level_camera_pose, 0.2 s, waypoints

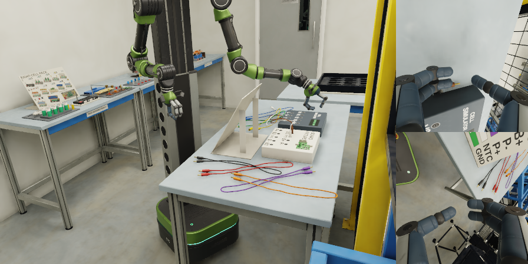R -140 498 1484, 30 84 -45, 46 -55 -70, 18, tips 0 -19 130, 12 17 131, -12 17 131. L 671 595 1786, 29 94 -19, 79 -34 -51, 30, tips 0 24 129, 12 -23 130, -12 -23 131. Base. Camera 1505, -3 36 93, 100 7 0
R465625621530584455546445430018t500500500i500500500m500500500 L668649696529594481579466449030t500500500i500500500m500500500 B500500500

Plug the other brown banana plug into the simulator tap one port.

R465625621530584455546445430019 L668649696528594481579466449030i500499500
